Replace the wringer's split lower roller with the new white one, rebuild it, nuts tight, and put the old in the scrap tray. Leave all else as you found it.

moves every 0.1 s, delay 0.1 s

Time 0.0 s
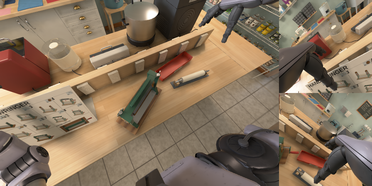C566 R574561346500600500453500588096t515488623i526605624m505606625r484606622l460602603e637555275 L354586280500600500547500412096t515512623i526395624m505394625r484394622l460398603e397603225 E472566

hold
R500498500e500499500 L500499500
R500495500e500495500 L500495500e500495500
R500490500e500489500 L500489500e500490500
R500484500e500484500 L500484500e500484500
R500479501e501473496 L500480500e500480500
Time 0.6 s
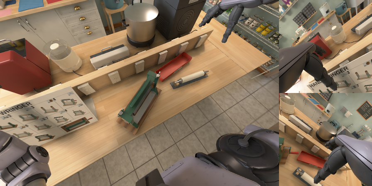C566 R575556347500600500454500589096t515488623i526605624m505606625r484606622l460602603e638549276 L355580283500600500546500411096t515512623i526395624m505394625r484394622l460398603e398597227 E472566

R500475501e502456488 L500476500e500476501
R500474500e501449484 L500474500e500475503
R500476500e500462491 L500476500e500477502
R499478500e500476498 L500479500e500479501
R499479500e500479500 L500479500e500479500
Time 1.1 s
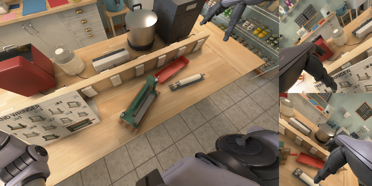C566 R574561344500600500453500588096t515488623i526605624m505606625r484606622l460602603e638547268 L354585278500600500547500412096t515512623i526395624m505394625r484394622l460398603e398603224 E472566

R500478500e500477499 L500479500e500479500
R500480501e500481501 L500480500e500480500
R500479500e500479500 L500479500e500479500
R499480500e500481501 L500480500e500480500
R500479500e500479500 L500479500e500479500
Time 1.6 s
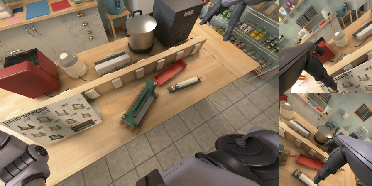C567 R576556346500600500453500588096t515488623i526605624m505606625r484606622l460602603e640542269 L357580280500600500547500412096t515512623i526395624m505394625r484394622l460398603e400599225 E472566

R500480500e500482502 L500480500e500480499
R500480500e500481501 L500480500e500479500
R500478500e500478500 L500478500e500478500
R500479500e500479500 L500479500e500479500
R500480500e500481501 L500480500e500480500
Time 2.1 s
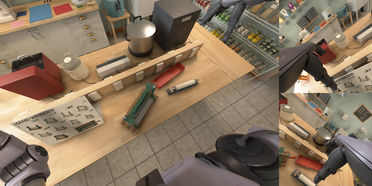C567 R575558347500600500453500588096t515488623i526605624m505606625r484606622l460602603e639544271 L356583281500600500547500412096t515512623i526395624m505394625r484394622l460398603e399600226 E472566

R500480500e500479499 L500480500e500480500
R500480500e500482501 L500481500e500480500
R500479500e500479500 L500479500e500479500
R500479500e500479500 L500479500e500479500
R500480500e500483502 L500480500e500480499
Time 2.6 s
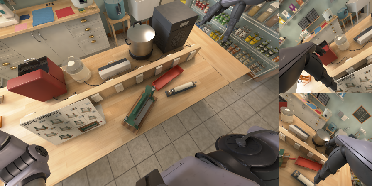C566 R576560350500600500454500589096t515488623i526605624m505606625r484606622l460602603e639547273 L356585287500600500546500411096t515512623i526395624m505394625r484394622l460398603e398603232 E472566

R500485500e499504514 L500485500e500483497
R500489500e498517519 L500489500e500487497
Re498512512 L500495500
Re499502503 L500498500
hold
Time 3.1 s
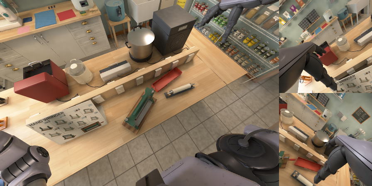C567 R576562345500600500454500589096t515488623i526605624m505606625r484606622l460602603e638556273 L356587282500600500546500411096t515512623i526395624m505394625r484394622l460398603e398603225 E472566

hold
R500499500
Re500499500
B498497502
R500500500 B495492507
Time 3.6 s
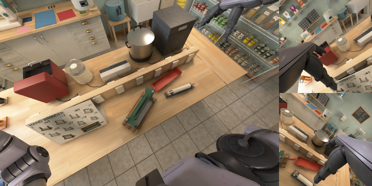C567 R576562345499600500454500589096t515488623i526605624m505606625r484606622l460602603e638556273 L355586281500600500546500411096t515512623i526395624m505394625r484394622l460398603e398603225 E472566

Re500500499 B490484513
B485475519
B480467526
B476461531
B473455535
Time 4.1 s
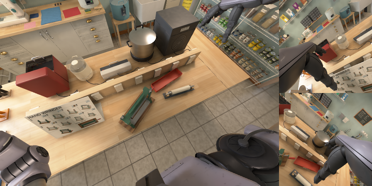C566 R577564348500600500451500587096t515488623i526605624m505606625r484606622l460602603e642558279 L359589278500600500549500413096t515512623i526395624m505394625r484394622l460398603e403605223 E472566

B470448540
B469445543
B467443545
B465440547
B465439547
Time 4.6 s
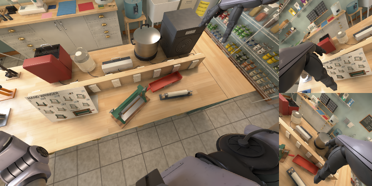C566 R580561344500600500450500587096t515488623i526605624m505606625r484606622l460602603e645554275 L362586271500600500549500413096t515512623i526395624m505394625r484394622l460398603e407602217 E472566

B465438548
B466441547
B466441546
B468445543
B471449540
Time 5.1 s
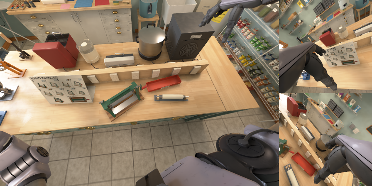C566 R575559347500600500450500587096t515488623i526605624m505606625r484606622l460602603e640552278 L357583274500600500550500413096t515512623i526395624m505394625r484394622l460398603e402600219 E472566

B474457534
B478463529
B481469525
B485476520
B490484513
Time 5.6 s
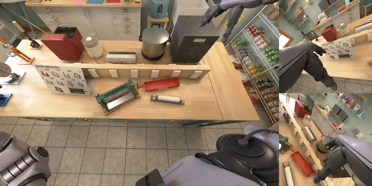C567 R576561347500600500451500587096t515488623i526605624m505606625r484606622l460602603e641555277 L358586277500600500549500413096t515512623i526395624m505394625r484394622l460398603e402603222 E472566

B496493506
hold
hold
hold
hold
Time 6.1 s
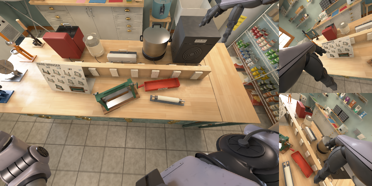C566 R574562348500600500453500588096t515488623i526605624m505606625r484606622l460602603e638556278 L355587282500600500547500412096t515512623i526395624m505394625r484394622l460398603e398604227 E472566

hold
E512497
E539491
E570484
E593479
E595479
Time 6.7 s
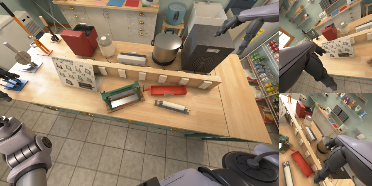C565 R589562336500600500464500593096t515488623i526605624m505606625r484606622l460602603e643555258 L363586296500600500536500407096t515512623i526395624m505394625r484394622l460398603e399603236 E485563

E573484
hold
hold
hold
hold
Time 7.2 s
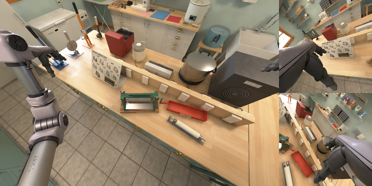C560 R617563298500600500500500600096t515488623i526605624m505606625r484606622l460602603e640557206 L392588344500600500500500400096t515512623i526395624m505394625r484394622l460398603e404604274 E500560

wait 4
Lr501508501l500501501
Lr503538496l504520506
Lr505563470l511551498
Lr504555450l512562471
Lr502530453l508543452
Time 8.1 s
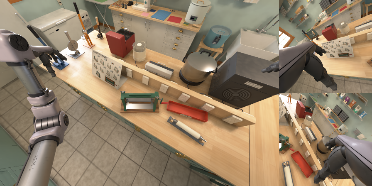C560 R618563297500600500501500600096t515488623i526605624m505606625r484606622l460602603e639557205 L393588344500600500499500400096t515512623i526395624m505394625r488446607l468434608e405604275 E500560

Lr500506472l503516461
Lr500500490
Lr500499495l500500495
Ll500499497
Rr501492501l500499501 Ll500499497
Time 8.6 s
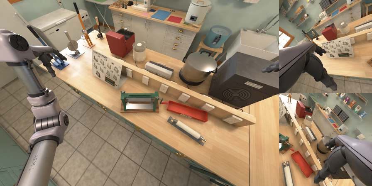C560 R618563297500600500501500600096t515488623i526605624m505606625r484606622l460602603e639557205 L393588344500600500499500400096t515512623i526395624m505394625r489460567l473463561e405604275 E500560

Rr503462496l504480506
Rr505437470l511449498
Rr504445450l512438471
Rr502471454l508457452
Rr500494474l503484461
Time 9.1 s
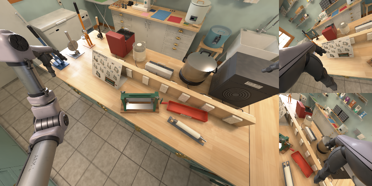C560 R618563297500600500501500600096t515488623i526605624m505606625r489540578l473537580e639557205 L393588344500600500499500400096t515512623i526395624m505394625r489460566l473462559e405604275 E500560

Rr500499491
Rr500500495l500500495
Rr500501496l500501497
R500501501l500501497
R500503504500498501500
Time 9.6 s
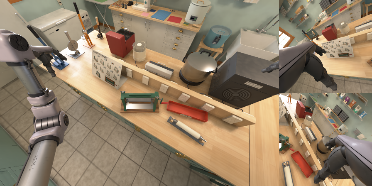C560 R618563298500600500501500600096t515488623i526605624m505606625r489540567l473537560e639556205 L393588344500600500499500400096t515512623i526395624m505394625r489460566l473462559e405604275 E500560

R501506507501497501500e501514510
R501508509501496502500e503527517
R499510512502495503500e501528519
R499513514502495502500e500526518
R498517518502494503500e498531522
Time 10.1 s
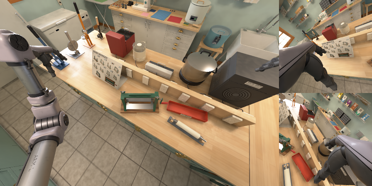C560 R617568303496600502493497600096t515488623i526605624m505606625r489540566l473538559e640567212 L393588344500600500499500400096t515512623i526395624m505394625r489460566l473462559e405604275 E500560

R496519520502492504500
R494522522502491504500
R491525524502491504500
R487527527502491504500
R482529529502490504500
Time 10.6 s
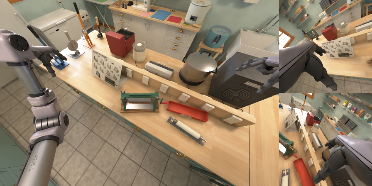C560 R613580315487599505478493597096t515488623i526605624m505606625r489540566l473538559e635586228 L393588344500600500499500400096t515512623i526395624m505394625r489460566l473462559e405604275 E500560

R478532530502489505500
R474534530503488504500
R469536531503488503500
R464538531502489502500
R460539530502489502500
